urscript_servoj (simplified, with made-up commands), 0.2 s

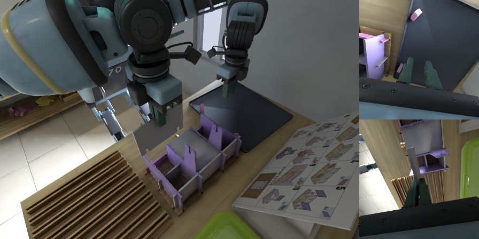R joints 143 26 -90 93 -70 99 -22, 503 -99 1029, -1 -1 -100, 100 0 -1, 4. L joints 149 49 -116 116 -76 77 -118, 464 231 899, 0 0 -100, 0 100 0, 25. Torso joints 337. Base. Camera 746 -237 1322, -53 43 -73, 66 75 -4
right: servoj([2.4959, 0.4475, -1.5653, 1.6153, -1.2223, 1.7267, -0.3754])
right: rq_move(246)
left: servoj([2.5968, 0.8501, -2.0315, 2.0246, -1.3331, 1.3512, -2.0612])
left: rq_move(196)
set_torso([0.337])
set_base([0.000, 0.000, 0.0000])

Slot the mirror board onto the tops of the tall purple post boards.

right: servoj([2.5111, 0.2669, -1.5531, 1.3400, -1.2334, 1.7707, -0.4618])
right: rq_move(255)
left: servoj([2.5969, 0.8509, -2.0312, 2.0257, -1.3330, 1.3508, -2.0609])
